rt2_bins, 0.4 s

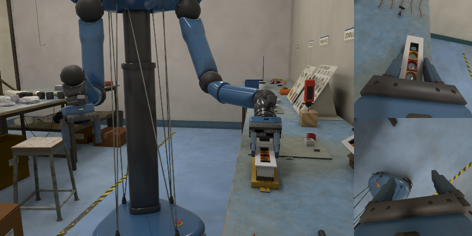R 463 -254 68, 21 9 -97, 42 -91 1, 94. L 722 264 64, 74 -39 -56, -46 -89 0, 53. Base. Camera 1495 -169 330, -96 22 -19, 23 97 -2

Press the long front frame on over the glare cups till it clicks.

0 128 128 128 128 128 128 0 128 127 134 128 128 128 137 128 128 128
